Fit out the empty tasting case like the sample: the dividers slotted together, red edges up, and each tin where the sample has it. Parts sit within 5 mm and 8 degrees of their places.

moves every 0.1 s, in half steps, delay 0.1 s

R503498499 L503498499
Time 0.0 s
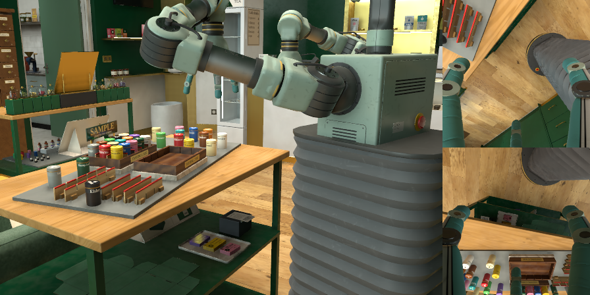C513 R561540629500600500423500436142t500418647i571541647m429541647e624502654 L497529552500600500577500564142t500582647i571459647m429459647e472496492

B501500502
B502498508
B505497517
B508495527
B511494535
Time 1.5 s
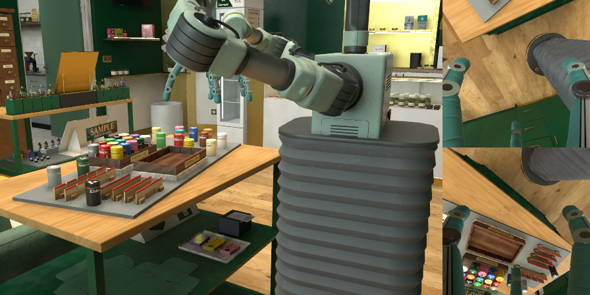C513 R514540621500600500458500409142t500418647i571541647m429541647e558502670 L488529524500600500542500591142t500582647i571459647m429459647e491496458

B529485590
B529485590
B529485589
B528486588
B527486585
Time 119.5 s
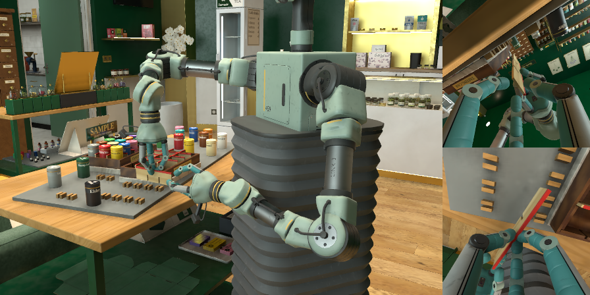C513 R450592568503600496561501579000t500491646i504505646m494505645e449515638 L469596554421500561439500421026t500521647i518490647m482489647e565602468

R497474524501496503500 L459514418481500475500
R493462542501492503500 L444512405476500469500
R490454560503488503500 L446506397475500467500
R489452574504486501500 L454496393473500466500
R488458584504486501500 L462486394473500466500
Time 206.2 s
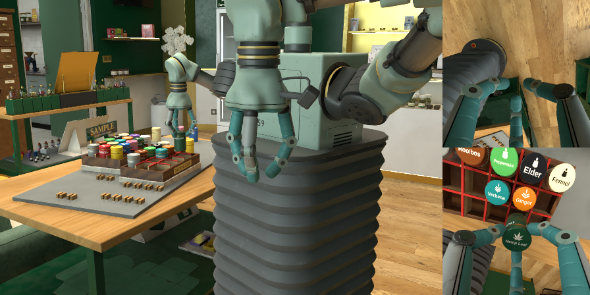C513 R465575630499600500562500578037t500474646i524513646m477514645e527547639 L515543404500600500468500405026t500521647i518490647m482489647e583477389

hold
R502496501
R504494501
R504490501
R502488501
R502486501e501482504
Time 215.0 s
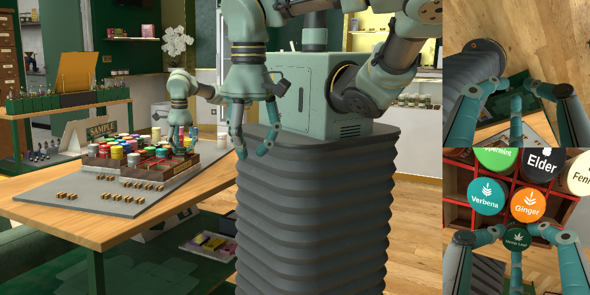C513 R465590631499600500562500578038t500474646i524514646m476514646e520550670 L513543437500600500453500412026t500521647i518490647m482489647e579477411

R503492499t500498500i501501500m498501500
R503488499t500497500i502502500m497502500e496482505
R503480499t500496500i503502500m497502500e496474507
R503466499t500495500i503502500m497502500e494462511
R503452499m498501500e489456509
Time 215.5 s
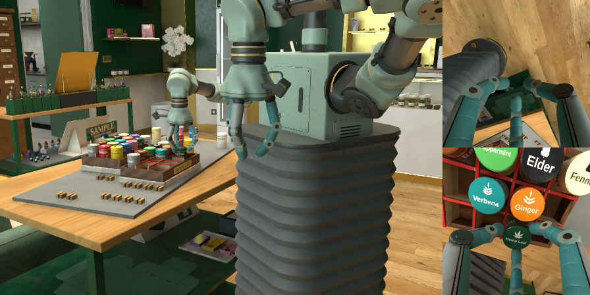C513 R465588631499600500562500578045t500470646i527516647m473516646e520547671 L513543437500600500453500412026t500521647i518490647m482489647e579477411

R503452499e487460507
R503460499e490468505
R502476501i501500500
hold
hold
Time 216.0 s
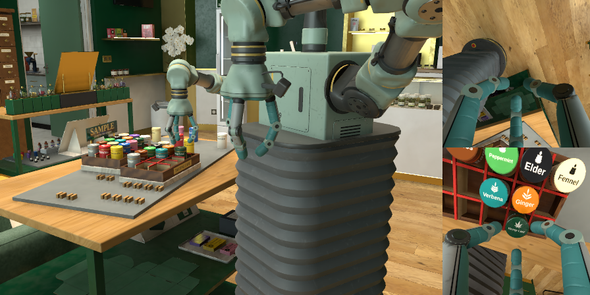C513 R465581631499600500562500578051t500467646i529517647m471517646e519540672 L513543437500600500453500412026t500521647i518490647m482489647e579477411

hold
hold
B497499501
B492497502
B485494504
B479491505
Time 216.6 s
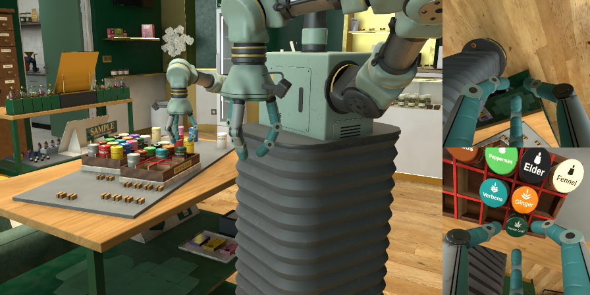C513 R465580631500600501562500578051t500467646i529517647m471517646e519539673 L514544437500600500453501411026t500521647i518490647m482489647e580477412

B472488507
B466485508
B461483510
B456481512
B451479513
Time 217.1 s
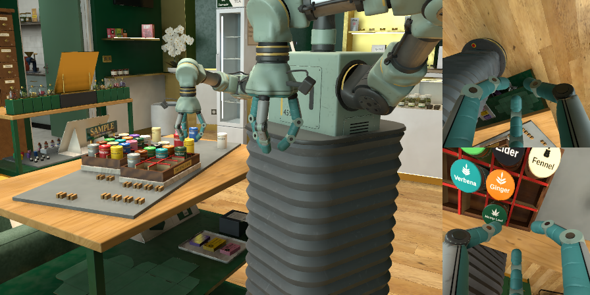C513 R473580641499600501560500580051t500467646i529517647m471517646e526539685 L526543449500600500456500410026t500521647i518490647m482489647e592477424

B446477514
B442475515
B438473516
B435471517
B432470517
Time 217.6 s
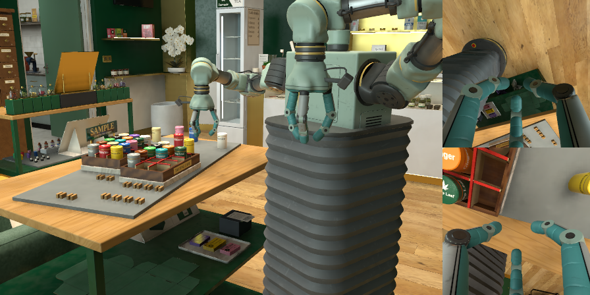C513 R485580660499600501556500583051t500467646i529517647m471517646e536539706 L548543470500600500460500408026t500521647i518490647m482489647e616477450

B430469518
B428469518
B427468519
B427468519
B427468519
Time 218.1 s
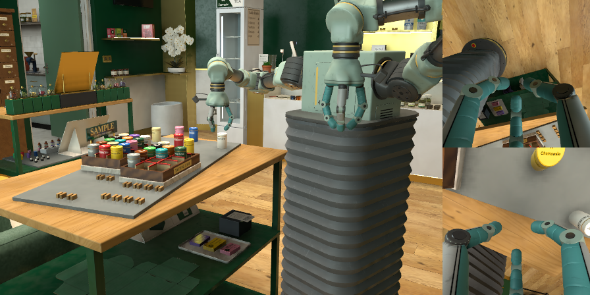C513 R498580683499600500551500586051t500467646i529517647m471517646e548539735 L572543497500600500465500406026t500521647i518490647m482489647e643477484

B427468519
B428468519
B430469519
B432471518
B435472517
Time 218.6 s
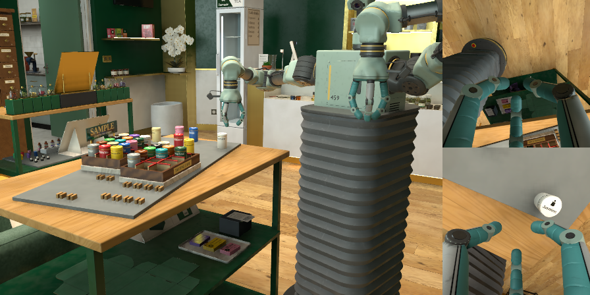C513 R513580713499600500545500589051t500467646i529517647m471517646e557539765 L601543533500600500472500404026t500521647i518490647m482489647e669477521

B438473515
B442475515
B446477514
B451479513
B456481511
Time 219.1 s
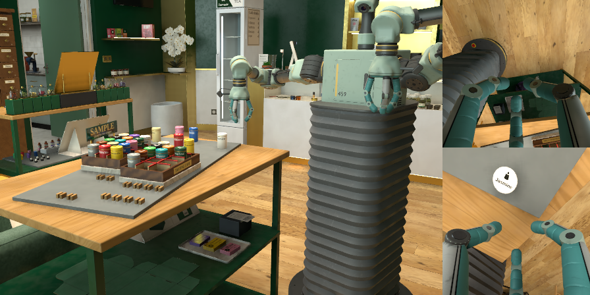C513 R523580735499600500541500591051t500467646i529517647m471517646e564539790 L619543559500600500477500403026t500521647i518490647m482489647e690477553

B461483510
B467485509
B473488507
B479491505
B485494504
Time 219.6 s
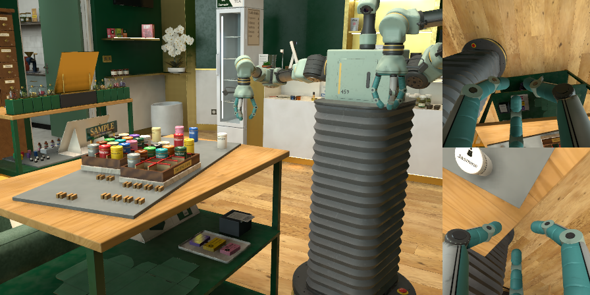C513 R529580751499600500537500593051t500467646i529517647m471517646e568539807 L631543579500600500481500402026t500521647i518490647m482489647e701477573

B491497502
hold
hold
hold
hold
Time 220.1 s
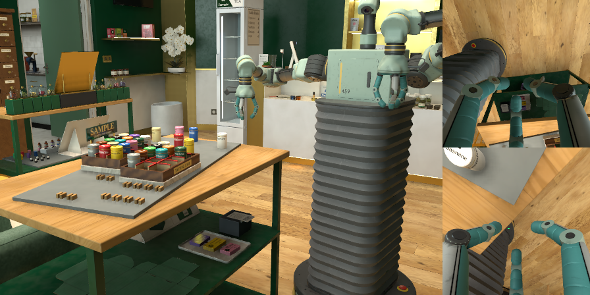C513 R530580755499600500536500593051t500467646i529517647m471517646e569539810 L634543584500600500481500402026t500521647i518490647m482489647e704477578

hold
hold
hold
hold
hold
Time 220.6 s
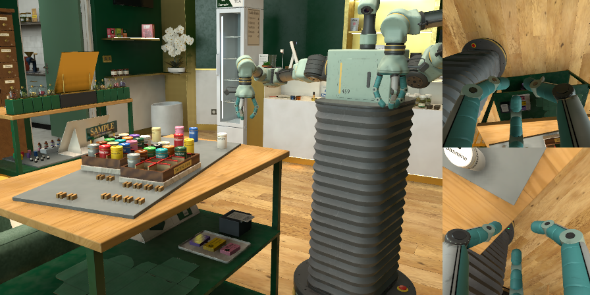C513 R530580755499600500536500593051t500467646i529517647m471517646e570539810 L634543584500600500481500402026t500521647i518490647m482489647e704477578

hold
B494495502
B483485506
B470473510
B462465513
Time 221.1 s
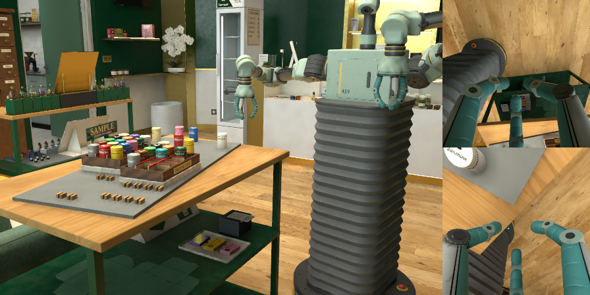C513 R530580755499600501536499593051t500467646i529517647m471517646e569539813 L635544585500600501482501402026t500521647i518490647m482489647e705477582

B459463514
B463466513
B472474510
B485485506
B493491503
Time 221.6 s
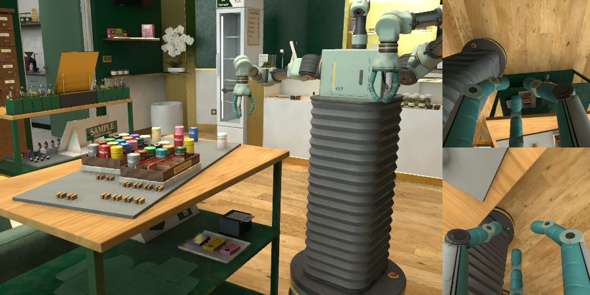C513 R528581779499600499532501595051t500467646i529517647m471517646e564539834 L640542613500600499486499401026t500521647i518490647m482489647e710477608

B491486504
B482473507
B472460511
B467451512
B465449513
